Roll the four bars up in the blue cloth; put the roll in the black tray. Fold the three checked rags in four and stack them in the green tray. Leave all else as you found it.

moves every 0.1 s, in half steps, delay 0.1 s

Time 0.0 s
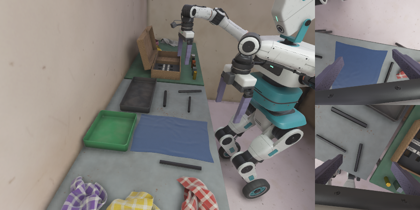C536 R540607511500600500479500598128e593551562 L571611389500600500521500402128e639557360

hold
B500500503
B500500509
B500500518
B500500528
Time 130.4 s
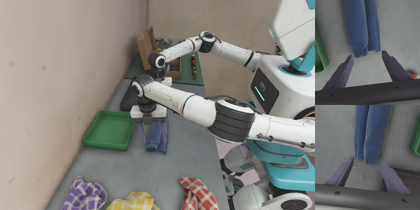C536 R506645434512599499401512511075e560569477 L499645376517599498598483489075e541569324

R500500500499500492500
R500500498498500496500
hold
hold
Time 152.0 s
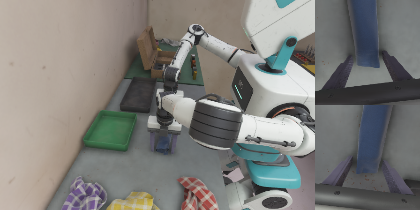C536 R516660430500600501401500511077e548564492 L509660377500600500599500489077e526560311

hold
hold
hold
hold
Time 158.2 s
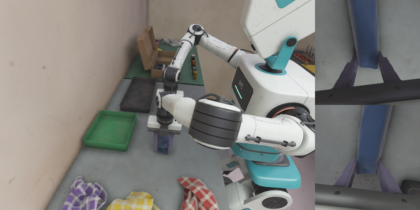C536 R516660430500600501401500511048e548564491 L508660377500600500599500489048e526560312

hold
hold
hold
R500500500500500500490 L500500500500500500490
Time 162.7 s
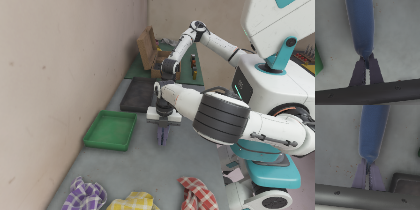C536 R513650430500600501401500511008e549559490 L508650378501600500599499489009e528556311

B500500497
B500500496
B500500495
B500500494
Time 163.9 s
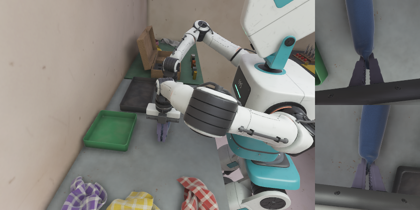C536 R515650435500600501401500516008e555559494 L507650384501600499599499484009e524556316

B500500491
B500500491
B500500491
B500500491
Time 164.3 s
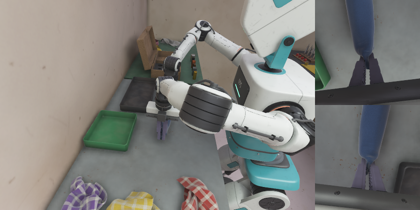C536 R517650437500600501402500519008e558559495 L507650387501600499598499481009e522556318

B500500492
B500500492
B500500492
B500500492
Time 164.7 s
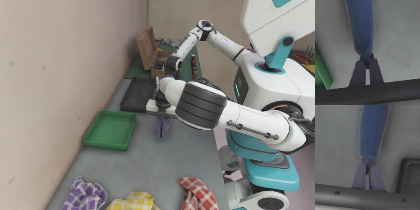C536 R518650440500600501402500521008e560559497 L507650389501600499598499479009e520556321

B500500493
B500500493
B500500493
B500500494
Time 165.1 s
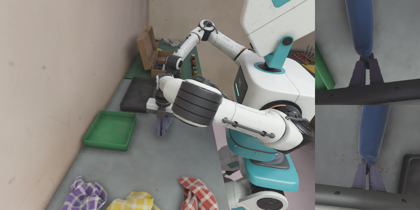C536 R519650442500600501403500524008e563559498 L507650392501600499597499476009e519556323

B500500495
B500500495
B500500496
B500500497
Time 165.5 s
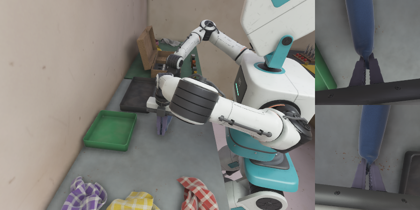C536 R520650444500600501403500525008e565559499 L507650394501600499597499475009e518556324

B500500498
B500500498
hold
hold
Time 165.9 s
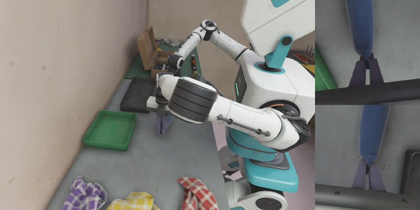C536 R520650445500600501403500526008e565559499 L507650395501600499597499474009e517556325

B500500498
B500500495
B500500492
B500500489
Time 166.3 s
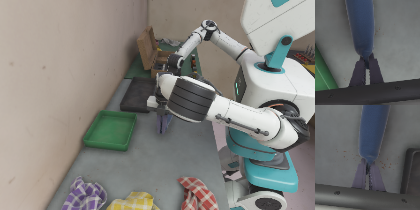C536 R521650446500600501404500527008e566559500 L507650396501600499596499473009e517556326

B500500487
B500500485
B500500484
B500500484
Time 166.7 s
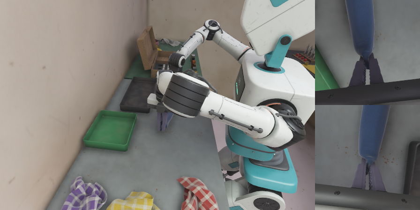C536 R523650449500600501405500531008e570559501 L507650400501600499595499469009e514556330

B500500484
B500500484
B500500486
B500500488
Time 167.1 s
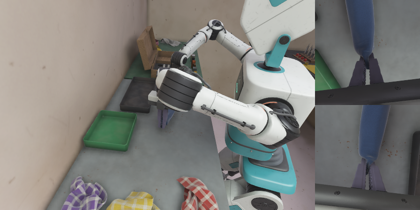C536 R526650454500600501407500536008e576559504 L508650406501600499593499464009e511556335

B500500491
B500500493
hold
hold
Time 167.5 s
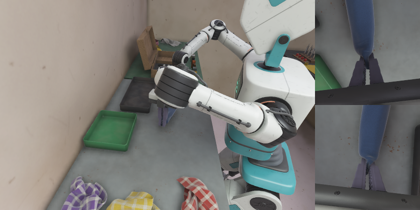C536 R528650456500600501407500538008e579559505 L508650408500600499592499462009e510556338

hold
R500496500500500500500 L500496500500500500500
hold
hold
hold
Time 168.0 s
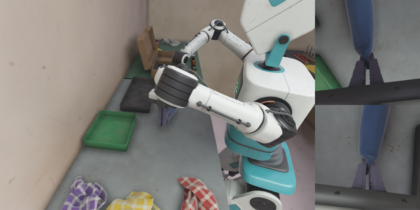C536 R528650456500600501407500538008e579559505 L508650408500600499593499462009e510556338

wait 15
R498492504 L500492504
R495488508500498502500 L499486508502498502500
R490480515500496502500 L496480516502496502500
R485474523500496504500 L494474521502496502500
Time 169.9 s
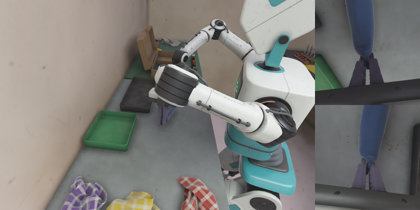C536 R527649457500600501407499537008e580559505 L508648409500600499593500463009e510555339

R481468530500496504500 L491468527502494504500
R478468534502494504500 L490466531502494504500
R476468536501492506500 L488468533502494504500
R473472539501492506500 L486472535502494504500
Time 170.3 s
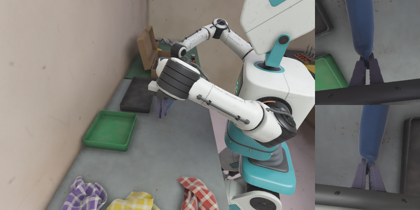C536 R523643464497600502406497533008e583558507 L506642415497600500594503467009e511553343

R473478539499492506500 L486478535501492506500
R472484537501494506500e508498505 L484484534501492506500
R470490537501494506500e504500502 L482490536501494506500
R466494538501492506500e502506504 L478496538503494506500
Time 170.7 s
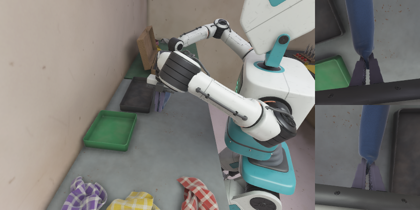C536 R517639473493600502404493528008e585559509 L502638423493600500596506472008e512552350

R461498544501492508500e500510504 L475498542503492508500
R456498547501492508500e500510504 L471498545503492510500
R454498549503492510500 L467496547503492510500
R448498551503492510500 L464496548505492511500
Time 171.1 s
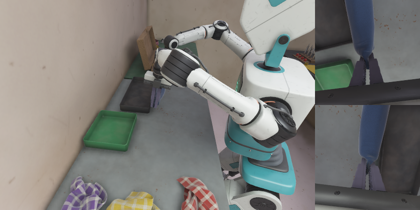C536 R508639483488599502403488522008e585561510 L496639432487599500597512478008e514553358

R446498550503492510500 L462498550505492511500
R446498550503492510500 L460498550505492511500
R448498549503492510500e487512494 L462498548505492511500
R451498545503494510500e485510492 L463498544505494511500
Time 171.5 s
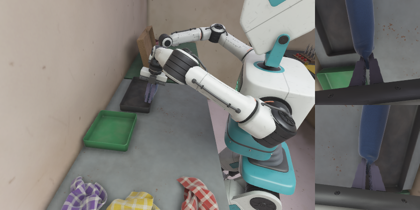C536 R496639494481598503403481515008e582565510 L488639443481598501597519484008e516557368

R453498539503494510500e485514492 L464498538503494510500
R456498533503494510500e485514492 L466500532503496508500
R463498526501496508500e485510490 L471500527503498506500
R470498517501498506500 L474500519503498506500
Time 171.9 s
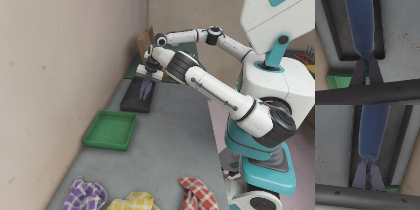C536 R486640502475597504404475511008e578568508 L480640451475597502596525488008e518561377

R477504511501500506500 L479504512501498506500
R479512508 L481510508501500506500
R481520506502500504500 L483520506
R483526504502500504500 L483526506502500504500
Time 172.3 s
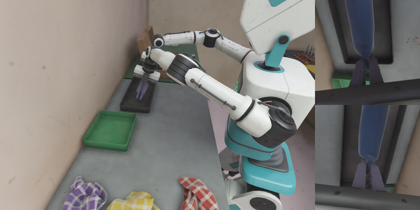C536 R481642505472596504405472510008e575571505 L476642453471596502595529489008e519565381

R488532503500500504500 L485530504
R488532503500500504500 L487530505502500504500
R490528503 L490530503
R490524501 L492526503
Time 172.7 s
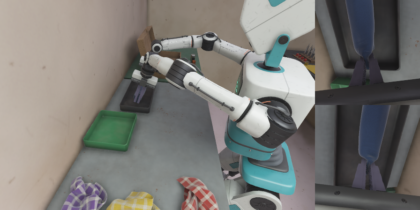C536 R478650506470595504405470510008e573575505 L472650454470595502595530489008e519570383

R492518501500500502500 L492520501
R494516499 L494514501
R496512500 L496512502
R496510500 L496510502
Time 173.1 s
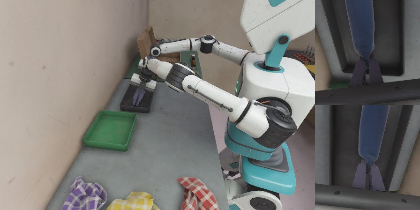C536 R476655506470595504405469510008e571579503 L471655454470595502595531489008e519574385

R496508500 L496506502
R498504498 L498504500
hold
hold
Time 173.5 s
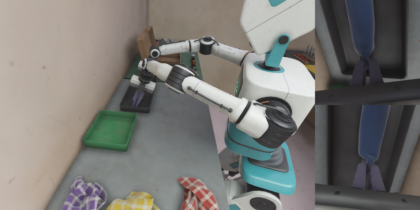C536 R475657506469595504405469510008e570580503 L470656455469595503595531489008e519576385

R500498500
hold
R500500500500500500506 L500500500500500500510
L500500500500500500505
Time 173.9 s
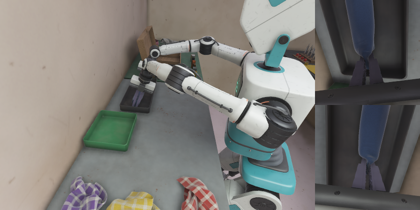C536 R475657506469595504405469510008e570581502 L470657455469595503595531489008e519576385

hold
hold
R502498500500500500497
hold
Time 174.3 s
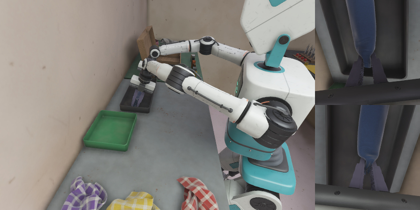C536 R475657506469595504405469510014e570581502 L470656455469595503595531489018e519576385

R500500500500500500496 L500500500500500500493
R500500500500500500510 L500500500500500500493
R500498500500500500515 L502500500500500500514
L502498500
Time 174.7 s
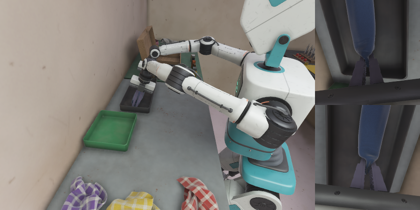C536 R475657506469595504405469510011e570581502 L470657455469595503595531489009e519576385

R500496500500500500529 L500496500500500500531
R500494500 L500494500
R500492500 L500492500
R502488500 L502488500
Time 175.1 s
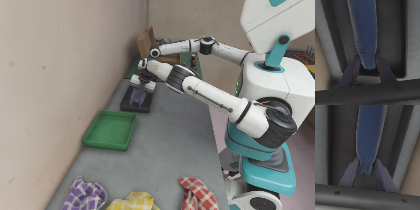C536 R475656506469595504405469510040e570580502 L470656455469595502595531489040e519575385

R504482502e506484503 L502482498
R507474507e509478505 L505474494
R509466509 L507466493
R513462508 L509462491
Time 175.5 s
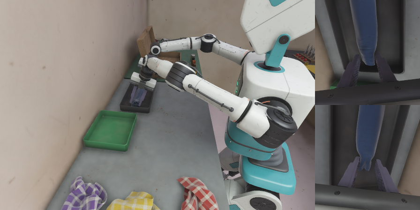C536 R476651507469595505405469510040e571577503 L471651454469595503594531489040e519573384

R513460508 L511460489
R515460508 L513462489
R516464502 L513464487e502464482
R518468498498502500500 L516468480500502498500
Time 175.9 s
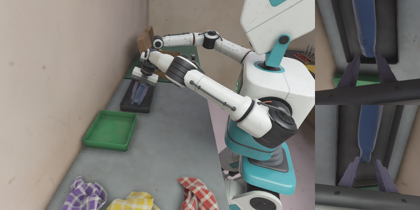C536 R479643508469595505405469510040e575573505 L473643452469595503594531489040e518566381

R525470493498506498503 L517470470498506496503
R534472486497512494500 L523472458495512493500
R540472480495516491500 L526472445493516491504
R549472475491520489500e519470506 L530472433493520489500
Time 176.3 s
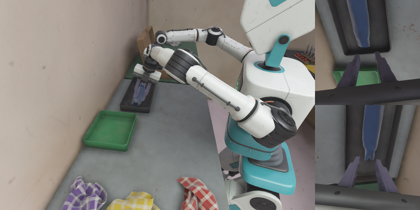C536 R486636506472596505406472517040e579569508 L478636444472596503594528483040e517558373

R553470474491524487504 L532472425493524487500
R556472470492526485500 L537472418492526485500
R558474468492528485500 L538474414492528485500
R560474468494530485500 L536474413494528485500
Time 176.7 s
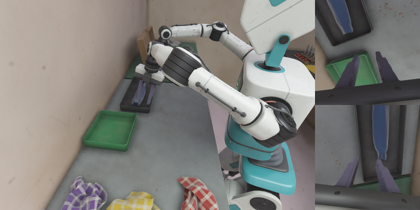C536 R497630500482598503408482535045e583563509 L485630428481598502592518464044e514551356

R558476468494530485500e516474500 L536476415494528483504
R554478470494528485500e512474497 L533480419494528483500
R549482473496526485504e510480497 L530482425496526485505
R543486477497522488500e508486497 L525484434495522487500
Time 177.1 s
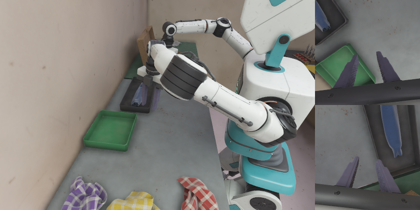C536 R509625494492600501417493555045e587557510 L493625410492600502583507445049e513549338

R536488480497518490505e506488497 L520488446495520489500
R526490485497512492500 L514490463497514492500
R515494490499508494500 L511494477499508494500
R507498495 L505498489
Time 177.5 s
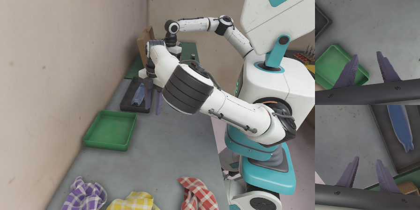C536 R516622490499600500424499565045e589555510 L497622399499600501576501435049e514550327

hold
hold
hold
hold
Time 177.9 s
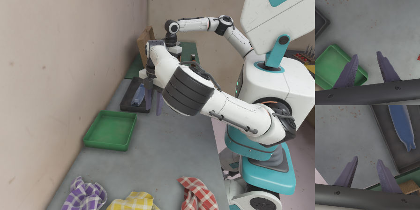C536 R517622489500600500425500566050e589554509 L497622398500600500575500434049e514551325

hold
B500500504
B500500517
B500500535
R498500496 L498500496 B500500551
Le504492496 B500500561
